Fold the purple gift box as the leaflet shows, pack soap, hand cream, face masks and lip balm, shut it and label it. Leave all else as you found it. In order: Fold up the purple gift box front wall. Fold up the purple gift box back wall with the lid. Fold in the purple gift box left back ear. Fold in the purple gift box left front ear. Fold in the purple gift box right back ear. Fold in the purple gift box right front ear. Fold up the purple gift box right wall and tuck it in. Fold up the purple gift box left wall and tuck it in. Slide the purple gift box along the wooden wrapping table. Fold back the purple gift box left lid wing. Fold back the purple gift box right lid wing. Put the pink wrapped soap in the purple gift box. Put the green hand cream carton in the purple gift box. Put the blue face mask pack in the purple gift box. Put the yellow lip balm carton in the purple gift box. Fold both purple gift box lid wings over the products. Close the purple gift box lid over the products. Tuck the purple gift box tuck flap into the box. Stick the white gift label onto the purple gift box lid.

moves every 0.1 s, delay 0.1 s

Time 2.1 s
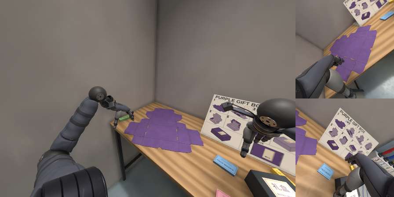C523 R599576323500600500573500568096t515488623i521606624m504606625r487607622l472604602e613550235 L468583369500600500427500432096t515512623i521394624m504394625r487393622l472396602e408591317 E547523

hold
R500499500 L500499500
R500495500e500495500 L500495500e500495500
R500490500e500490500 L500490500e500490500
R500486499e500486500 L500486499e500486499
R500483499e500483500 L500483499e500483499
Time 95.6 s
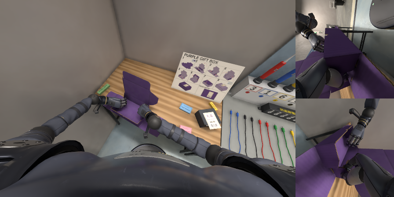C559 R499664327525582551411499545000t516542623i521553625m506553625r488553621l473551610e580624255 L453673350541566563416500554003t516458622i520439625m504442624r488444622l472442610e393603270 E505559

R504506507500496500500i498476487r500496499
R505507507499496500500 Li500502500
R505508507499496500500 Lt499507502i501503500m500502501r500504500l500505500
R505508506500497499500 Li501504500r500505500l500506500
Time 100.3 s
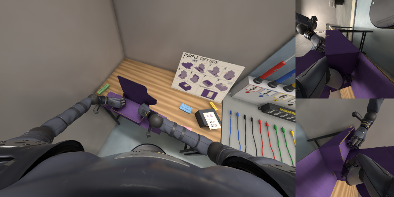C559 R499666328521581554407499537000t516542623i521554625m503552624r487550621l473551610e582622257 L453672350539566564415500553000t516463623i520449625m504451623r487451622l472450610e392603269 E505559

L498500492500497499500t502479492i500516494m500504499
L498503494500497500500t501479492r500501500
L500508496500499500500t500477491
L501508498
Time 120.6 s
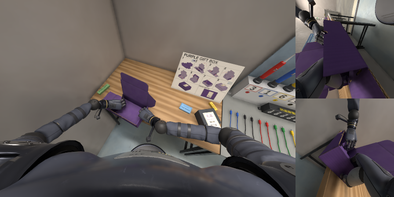C559 R495670321496589545416473547004t515538623i523556624m503558624r487560621l473564610e593612272 L451674348526568569406500535000t513463623i517450625m504451624r487453622l472451610e388601263 E505559

R497501502493501488500 L500505499
R496502502491501484500 L500503500
R497502503491500484500 L500501499
R502502507494496490500
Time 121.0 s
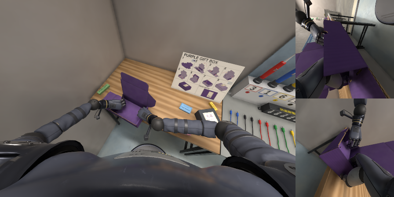C559 R495670321510592538413490549003t516538623i523556624m503557623r487558620l473560609e589609280 L451673348526568569406500535000t513463623i517450625m504451624r487453622l472451610e388601263 E505559

R508502512498493497500
R512503515499491499500i497483492r501498500l499499500 L502502498
R513503515500491499500
R509502511500494500500 L502503498
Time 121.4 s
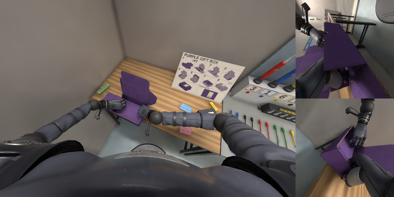C559 R497670324515593534408500540003t517539623i522557624m503557623r488557620l473557609e589604287 L452673348526567570406500535000t513463623i517450625m504451624r487453622l472451610e388601262 E505559

R505502506 L502503498
hold
hold
Rt505536479m501492496r500497499l501499500
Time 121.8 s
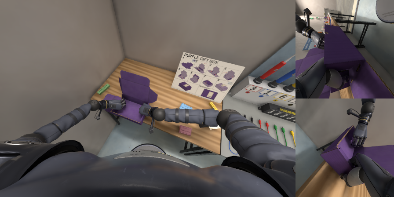C559 R499670327512593535406500534003t516539623i519557624m503557623r488557621l472557609e591601288 L452673347525567570406500534000t513463623i517450625m504452624r487453622l472451610e388601262 E505559

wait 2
R502503501500502499500 L501504498
R501504500 L501505499
R500504500 L501506499
R498505499500502500500t504528486i501487494m501494497r500498500 L500507500
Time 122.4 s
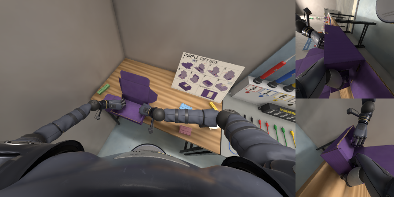C559 R499670327513593535406500535003t515539623i519557624m504557623r488557621l473557609e591601288 L452673348525567570406500534000t513463623i517450625m504452624r487453622l472451610e388601262 E505559

Rt501510496i500496498m500498499r500499500
Rt501500500i500501500m500501500r500501500l500501500
Rt501499500i499502500m500502500r500502500l500502500 Lt503478491
Rt501498500i499504501m500504501r500504500l500504500
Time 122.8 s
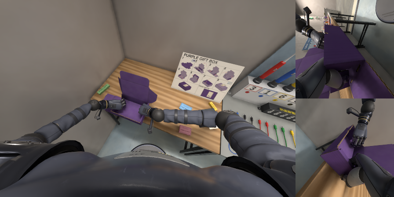C559 R498671327513592536407499536006t514537623i520557624m504557623r488558621l473557609e590602288 L452673348525567570406500534000t513463623i517449625m504452624r487453622l472451610e388602262 E505559

Rt501497499i499504500m500504500r500505500l500505500
Ri500503500
Ri501500500m500499500
R500500501501500499500t500495501i501502501m500502501r500503500l500506500
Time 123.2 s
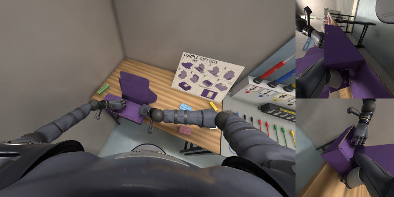C559 R498671326514593535407500537013t515533623i519561624m504562623r488563621l473562609e590603288 L452673348525567570406500534000t513463623i517449625m504452624r487453622l472451610e388601262 E505559

R501498501510500495500t500495501i501503501m500503501r500503500l500506500e497505496
R501496500520500491500i501504501m500504501
R501495500524500490500t500498501m500503501r500502501
R501496501524500491500
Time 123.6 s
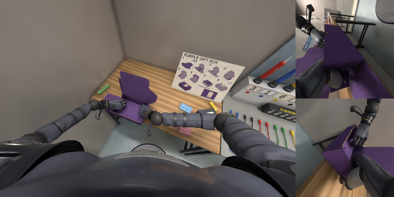C559 R499670327520585549407501537020t515529624i520564625m504564624r488566621l472568609e588605285 L452673348525567570406500534000t513463623i517449625m504452624r487453622l472451610e388601262 E505559

R501500501517500493500i500501500
R500504501510500496500
R499506501507499497500
R499508500505499498500
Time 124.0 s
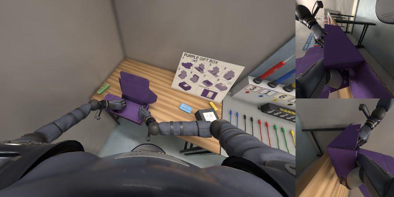C559 R500669328528567569407500537023t515528624i521566625m504566625r488567622l472569609e585611280 L452673348525567570406500534000t513463623i517449625m504451624r487453622l472451610e388601263 E505559

R501511499504500498500
R502513499504500497500e494505497
R503513500e495503499
R504513500503500497500
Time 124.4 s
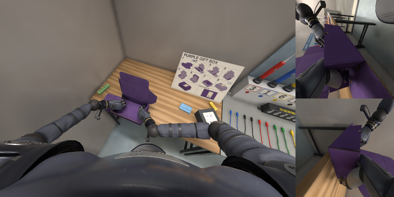C559 R499669328527563573407498537023t515528624i521566625m504566625r488567622l472569609e584612280 L452673348525567570406500534000t513463623i517449625m504451624r487453622l472451610e388602263 E505559

hold
hold
R503491499494503500500
R501470497484506504500 Lt502479491i503515493
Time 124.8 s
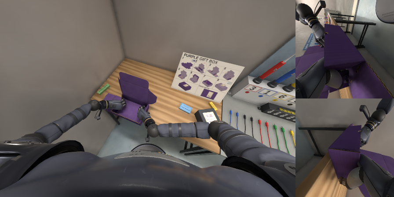C559 R499670328527564572407498537023t515528624i521566625m504566625r488567622l472569609e584612280 L452673348525567570406500534000t513463623i517449625m504451624r487453622l472451610e388602263 E505559

R495455499482509509500e506487515
R492457497481512512500t500497500i500502500m500503500r500502500l500502500e501489514
R487472499482515515500
R483487502483519516500t500496500i500504500m500504500r500504500l500504500
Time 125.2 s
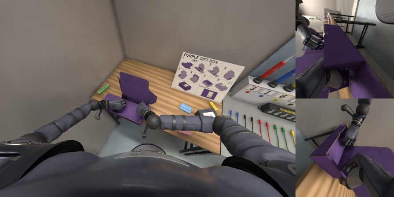C559 R497654325525585547413498549024t515527624i521566625m504567625r488567622l472569609e586607284 L452673347525568569406500534000t513462623i517449625m504451624r487453622l472451610e388601262 E505559

R481495503484523517500t500496500i500504500m500503500l500504500
R480496503484524519500t500496500i500504500m500504500r500504500l500504500
R480497502484524519500t500496500i500504500m500504500r500504500l500504500
R482498502485523517500l500503500
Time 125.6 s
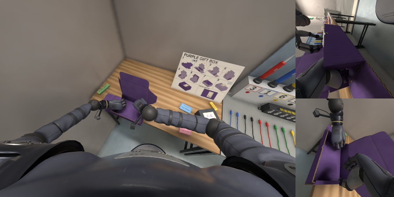C559 R489651324510598517435494576034t515522624i521571625m504571625r488572622l472574609e579612281 L452673347525568569406500534000t513462623i517449625m504451624r487453622l472451610e388601262 E505559

R489500502491514511500
R496500502497504504500
hold
Lt502480492i503516493
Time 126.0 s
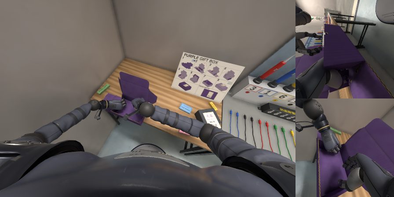C559 R484650324495600501454497589039t515520624i521574625m504574625r488575622l472577609e574616277 L452673348525568569406500534000t513462623i517449625m504451624r487453622l472451610e388601262 E505559

hold
hold
R493514506499503498500t500493500i500507500m500507500r500507500l500506500e490500503
R487527511498505496500t500496500i500504500m500504500r500504500l500504500
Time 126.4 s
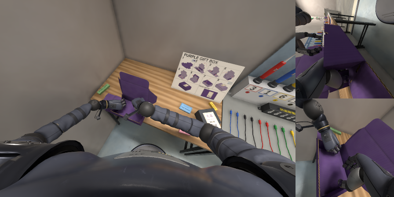C559 R483651324495600501454497589040t515520624i521574625m504574625r488575622l472577609e574616277 L452673348525568569406500534000t513462623i517449625m504451624r487453622l472451610e388601263 E505559

R486532512498505496500t500489500i500511500m500511500r500511500l500511500
R489534510499504497500t500497500i500503500m500503500r500502500l500503500
R493534507t500490500i500509500m500509500r500509499l501507499
R496533504t500492500i500507500m500507500r500507499l500506499
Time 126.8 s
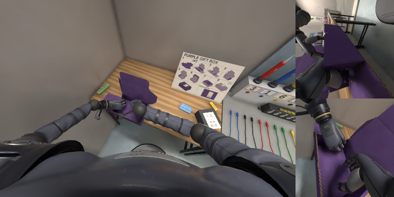C559 R479665328501600499461501592057t515511625i521583625m504583625r488583622l472585610e565617278 L452673347525568569406500534000t513462623i517449625m504451624r487453622l472451610e388601262 E505559

R499527502500500500500
R499519501e498501499
R500511500
Ri501503500m501502501
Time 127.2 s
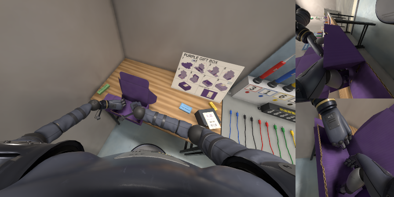C559 R477673330500600500461500592070t514503624i520588625m503589625r487591621l472591609e562618277 L452673348525568570406499534000t513463623i517449625m504451624r487453622l472451610e388602263 E505559

Rt501500500i501503500m501502501
Ri502504500m501503501
hold
Ri502505500m501504501
hold
Ri501504500 Le510513489
Lt501480492m501505497e517521482
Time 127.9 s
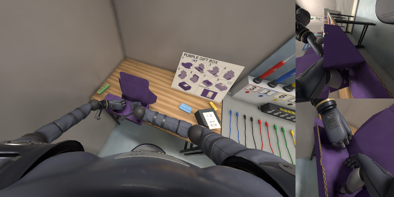C559 R477673330500600500461500592071t515503624i522590625m504589625r487591621l472591609e562618277 L452673348525568569406500534000t513462623i517449625m504451624r487453622l472451610e388602263 E505559

Ri500502500m500505502 L499505501e522524480
Rt501501500 Le525525480
Ri499501500m501506502 Le528525481
Ri499499500m501506502 Le530524483
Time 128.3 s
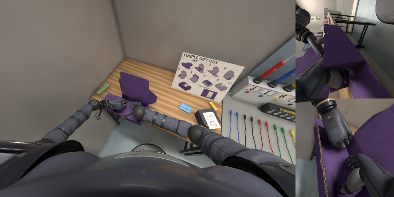C559 R477673330500600501461500592073t515503624i522593625m504589625r487591621l472591609e562618277 L452673348525567570406500534000t513463623i517449625m505451624r487453622l472451610e395610257 E505559

Ri499497500 L499505501e533522485
Rm501507502 Le535521488
Rt502501501 Le537520490
Le539518493
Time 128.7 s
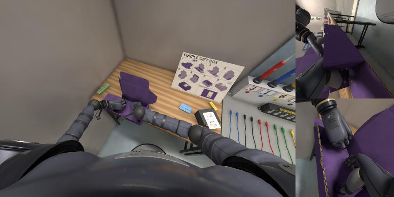C559 R477673330500600501461499592072t515503624i521591625m504589625r487591621l472591609e562618277 L452673348525567570406500534000t513463623i517449625m505451624r487453622l472451610e408619251 E505559

Rm501508502 Le541516496
Le535512498
hold
Rm500509502
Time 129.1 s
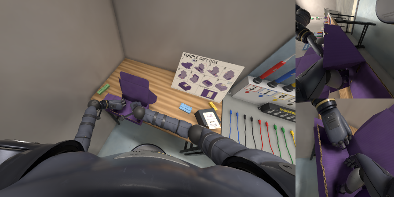C559 R477673330500600501461500592071t515503625i521590625m504589625r487591621l472591609e562618277 L452673348525567570406500534000t513463623i517449625m505451624r487453622l472451610e423625250 E505559

hold
Rt502501500
Rm501510501
L498502503
Rt502500499 L497498506t501481493i503517493m500505498
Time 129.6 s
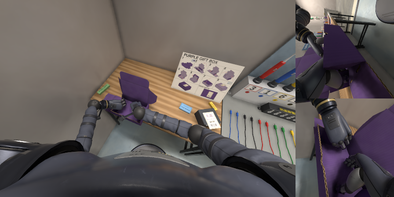C559 R477673330500600501461499592071t515504625i521590625m504589625r487591621l472591609e562618277 L452673348525567570406500534000t513463623i517449625m505451624r487453622l472451610e424625250 E505559

Rm501510501 L496496507502502498500t500491497i502509497m500502499
Rm501510501 L495497506502504499500t499500500i500499500m500500499
L495498504501505499500t500501500i499498500m500499500r500498500l500498500
L495498504501505499500t499500500i499498500r500499500
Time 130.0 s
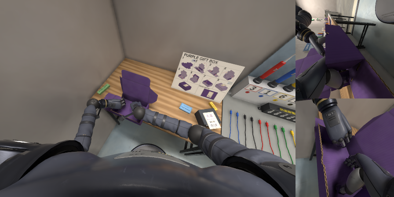C559 R478673330500600501461499592071t516504624i521590625m504590625r487591621l472591609e562618276 L451672349527567569407500537000t514464623i518449625m505450624r487453622l472451610e423625251 E505559

Rt501499501 L495498503501505500500t499500500r500499500
L495499502500505500500m500500499r500499500l500499500
L491486500496498501500t500509500i499488500m500490501r500491500l500488500
L485463497490488503500t501521500i500480500m500478502r499474500l500474500e491498488
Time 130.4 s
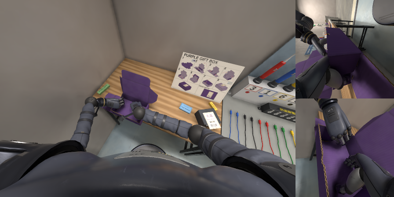C559 R478673330500600501461499592071t515504624i521590625m504591625r487591621l472591609e562618276 L449671349533566568410500544002t513465624i517448625m505449624r487451622l472449610e420624255 E505559

L478457493485480500500t502521500i502480500m500482501r499476501l500476500e492498483
Rt501499500 L473467491481474493500t501511500i502485500r501486499e495499484
Rm500507502 L469477490478470487500t501501500m500493499r501493499l500494499e498500485
R501511499t500498500m500506502 L467482490477468485500t500497501i501497500e500501485
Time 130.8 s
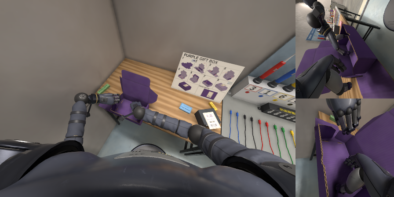C559 R477673330500600501461499592072t515505624i521590625m504593625r487591621l472591609e562618277 L439656346517579559402509517042t515485624i518427625m505429625r487427622l472423610e417623249 E505559

Rt500498500 L475488493483476488500i502499500m499496500
Rm501506502 L489496497493489495500
L498500501
Rt501498500 Li501500500
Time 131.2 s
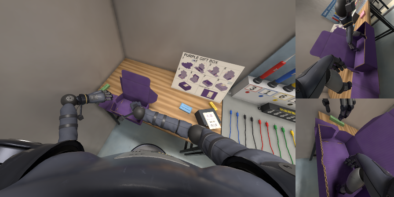C559 R477673330500600501461499592072t515504624i521590625m504592626r487591621l472591609e562618277 L430650342513589544405524479044t515483625i520424625m504424625r487423621l472421609e417623244 E505559

hold
Rm501505501
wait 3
L499502503
Rm501504501
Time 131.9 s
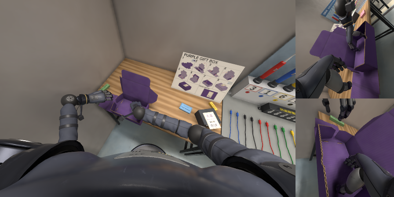C559 R477673330500600501461499592072t515503624i521590625m504591625r487591621l472591609e562618276 L430650342513589544405524479044t515483625i521424625m504424625r487423621l472421609e417623244 E505559

L499502502
hold
hold
L500502510489488495500t500495499i500504500m500504500r500504500l500505500
L500503519479477492500t500494499i500509500m500505500r500505500
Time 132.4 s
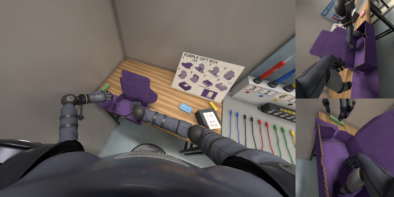C559 R477673330500600501461499592073t515503624i521590625m504591625r487591621l472591609e562618277 L429650342513589544405524479044t515483625i521424625m504424625r487423621l472421609e417623244 E505559

Rm501503501 L499504522476474491500t500495500i500504500m500505500r500505500l500505500
L499504522476473491500t500493500i500507500m500508500r500508500l501505500e512502525
Rm501503502 L500505520478474491500t500491500i500504500m500505500r500505500l501505500
L502507518480475492500t500496500i500504500m500505500r500505500l500505500
